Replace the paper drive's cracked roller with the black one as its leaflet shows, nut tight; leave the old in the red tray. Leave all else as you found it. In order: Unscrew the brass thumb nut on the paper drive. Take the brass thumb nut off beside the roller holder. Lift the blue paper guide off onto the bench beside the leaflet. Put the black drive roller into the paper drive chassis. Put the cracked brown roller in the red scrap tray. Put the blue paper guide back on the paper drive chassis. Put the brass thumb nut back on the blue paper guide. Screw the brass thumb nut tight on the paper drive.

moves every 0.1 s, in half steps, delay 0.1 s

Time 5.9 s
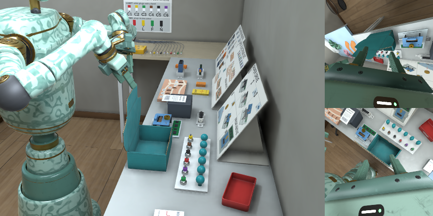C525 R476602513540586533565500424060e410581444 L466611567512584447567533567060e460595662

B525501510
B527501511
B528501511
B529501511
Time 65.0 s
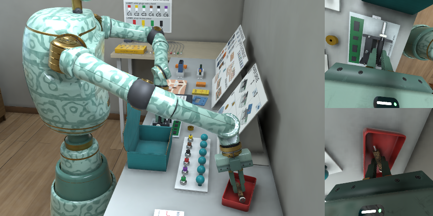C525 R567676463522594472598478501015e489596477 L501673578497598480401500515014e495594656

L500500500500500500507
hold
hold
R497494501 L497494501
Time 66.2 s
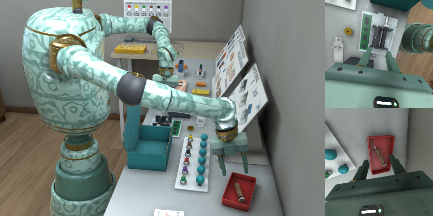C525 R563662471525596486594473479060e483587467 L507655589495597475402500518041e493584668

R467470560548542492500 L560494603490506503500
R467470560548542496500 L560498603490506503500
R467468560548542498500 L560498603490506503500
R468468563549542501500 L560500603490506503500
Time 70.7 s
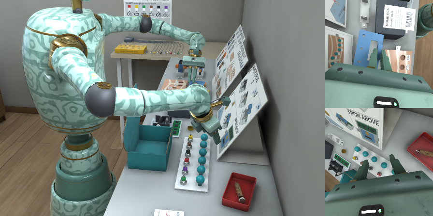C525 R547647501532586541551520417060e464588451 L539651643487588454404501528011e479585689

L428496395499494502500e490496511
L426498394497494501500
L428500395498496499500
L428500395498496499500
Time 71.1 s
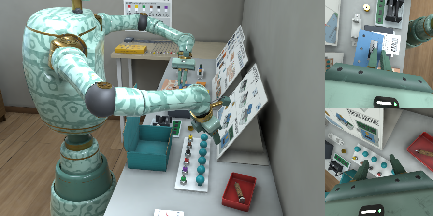C525 R547647501532586541551520417060e464588451 L525649622489588453403500524011e477584692

L430500395497494501500
L429500393497494501500
L430504395498494499500
L431512398498494499500
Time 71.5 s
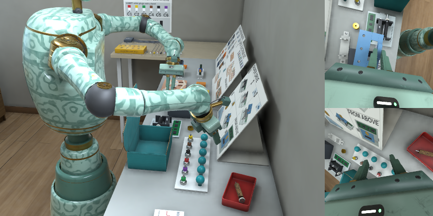C525 R547647501532586540551520417060e464588451 L510649600490587452402500520011e480586687

L443536413497494501500
R500498500 L456560435
L474564461498496499500
L488550481
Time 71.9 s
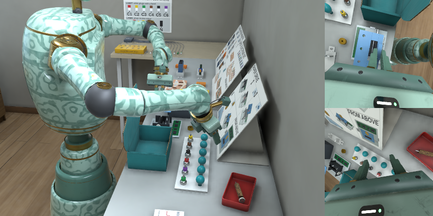C525 R548647501532586540551520417060e465588451 L497658580491587451401500517011e487594675

L496532494
L498516499
hold
L500500500
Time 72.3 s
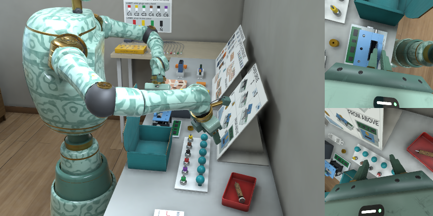C525 R548647501532586540551520417060e464588451 L496664579493587450401500516011e487597674

hold
hold
L500504500500498500500
L499510497502498501500
L499514497
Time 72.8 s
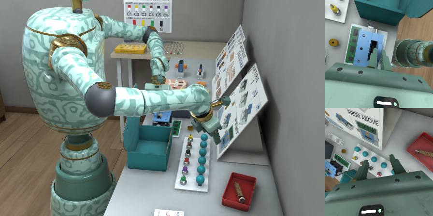C525 R548647501532586540551520417060e464588451 L496664579493587451401500515011e487597674

L500514500
L499512502
L499510502
L498508499
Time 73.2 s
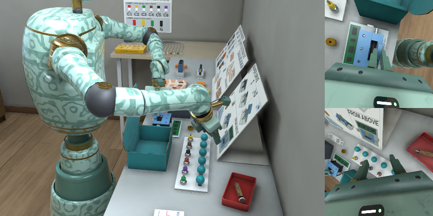C525 R548647501532586540551520417060e464588451 L496667579493587451401500515011e487599673

L498504499
hold
hold
L500500500500500500515
hold
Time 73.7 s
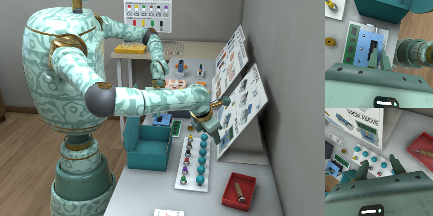C525 R548647501532586540551520417060e464588451 L496668579493587451401500515013e487599673

hold
hold
L500490500501496503500
L504474500502490505500
L518466498508474514524
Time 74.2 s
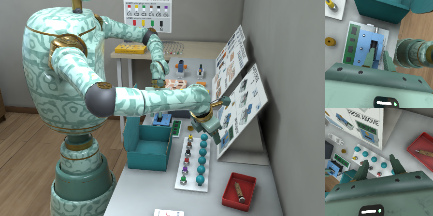C525 R548647501532586540551520417060e464588451 L497668579493587451401499514026e487599673

L532470495515452523500e520476475
L543478492521436529500
L550484491523430530500
L550488491522428527500
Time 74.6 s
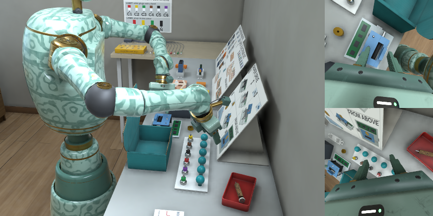C525 R548647501532586540551520417060e464589450 L504662578494591460404483476050e491594666

L545492493521428523500
L544496495522426521500
L545498493520426520500
L548500492519424518500
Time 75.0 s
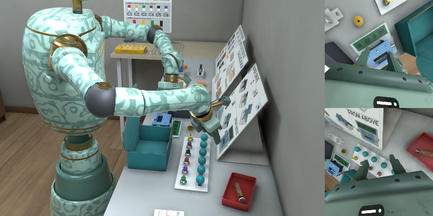C525 R548647501532586540551520417060e465589451 L513660576495595470429476434050e494593660

L545502493520424514500
L545506493521424512500
L545512493520424509500
L545516493519424507500
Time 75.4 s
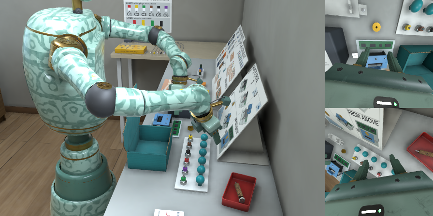C525 R548647501532586540551520417060e465589451 L523661575497598483478482404050e497592649

L545522493519424505500
L541522494518428502500
L532520495515440499500
L522514498509458499500
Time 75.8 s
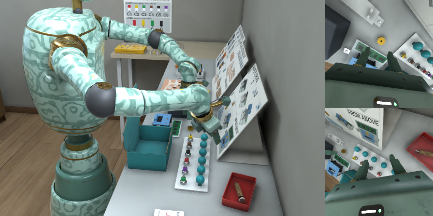C525 R548647501532586540551520417060e465589451 L533665574499600495532496405050e497594636

L511508498504476500500
L504502500503490499500
hold
hold
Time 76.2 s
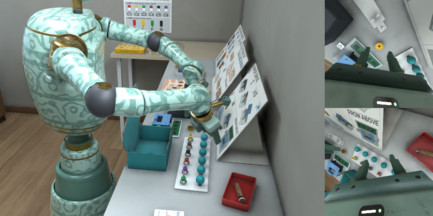C525 R548647501532586540551520417060e465589451 L536667573500600500551500414050e497595631

L500518500499500497490
L502538501
L500546500500498500500
L500542500
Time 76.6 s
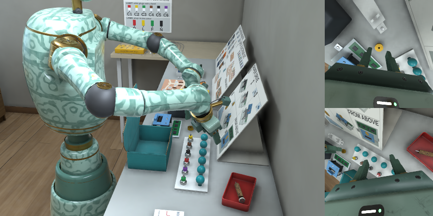C525 R548647501532586540551520417060e464589451 L536671573501600500551499414040e496597630

L500532500
L499524502
L499516502
L498510499
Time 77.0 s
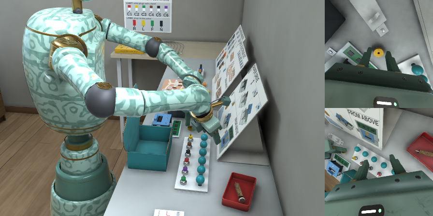C525 R548647501532586540551520417060e464589451 L536678573500600500552500414040e495601628

hold
hold
L499498502500500500460
hold
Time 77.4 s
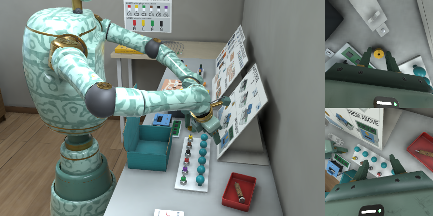C525 R548647501532586540551520417060e464589451 L536680573500600500552500414040e495602628

hold
hold
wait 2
L500472500
L496446500500496500500
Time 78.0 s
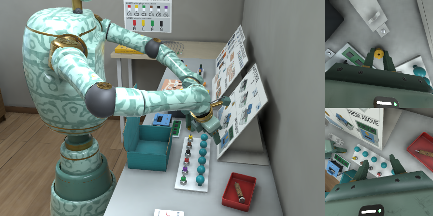C525 R548647501532586540551520417060e464589451 L536680573500600500552500414025e495602628

L482428504500476500500
L462428505500450500500
L443438509500428500500
L428458512499416502500
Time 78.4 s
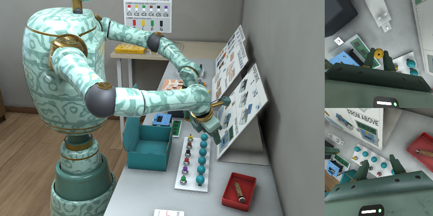C525 R548647501532586541551520417060e464589451 L533667574501600500566499425025e497595635

L418482515501410503500
L416502514500412504500
L430512511499426502500
L448516509499444502500
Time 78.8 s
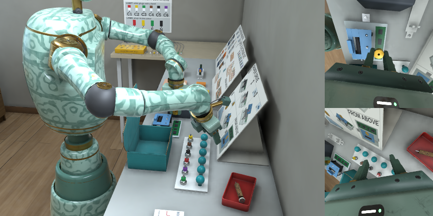C525 R548647501532586541551520417060e464589451 L517662576501600500597499477025e496596644

L466512505501466503500
L482506502501484503500
hold
hold
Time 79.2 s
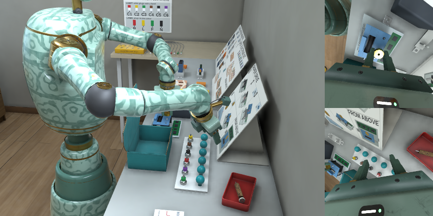C525 R548647501532586541551520417060e465589451 L509665577500600500600500505025e495601647

hold
L500504500
L500510500
L500514500498500499500
L499512502
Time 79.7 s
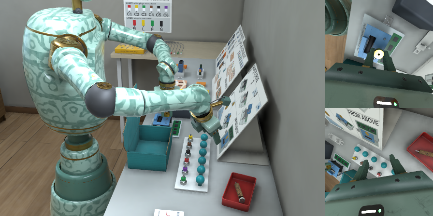C525 R548647501532586540551520417060e464589451 L509666577500600500600500505025e495602647

L499508502
L500506500
L498506499
hold
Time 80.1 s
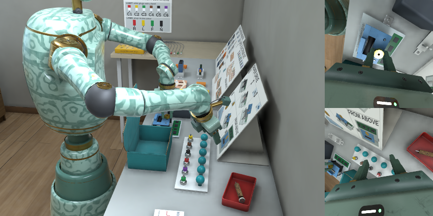C525 R548647501532586540551520417060e464589451 L509668577500600499600500505025e494603647

L497502501500500500500
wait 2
L497502501500502500500
L497502501500510500500
L497502501500536500500
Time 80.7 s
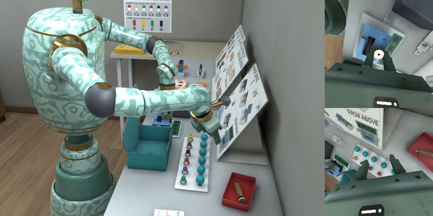C525 R548647501532586540551520417060e465589451 L509668577500600500600500502025e494603647

L497502501501566498500
L497502501501594498500
L496502499501610498500
L496502500501614498500
